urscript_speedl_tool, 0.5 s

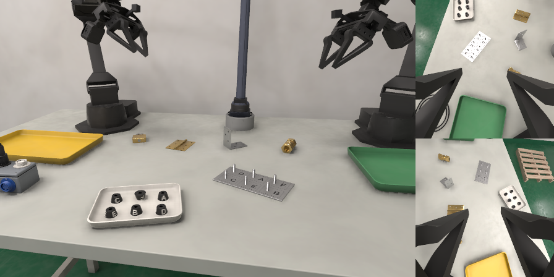R -172 34 736, 48 78 -40, -35 -25 -90, 47. L 267 58 640, -52 85 -11, -2 12 99, 66. Camera 304, 0 34 94, 100 0 0

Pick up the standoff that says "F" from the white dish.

speedl(in_tool([-0.077, 0.083, 0.152, -0.03, -0.02, 0.25]), a=5) # right
rq_move(107) # right
speedl(in_tool([0.000, 0.000, 0.000, 0.00, 0.00, 0.00]), a=5) # left
rq_move(0) # left
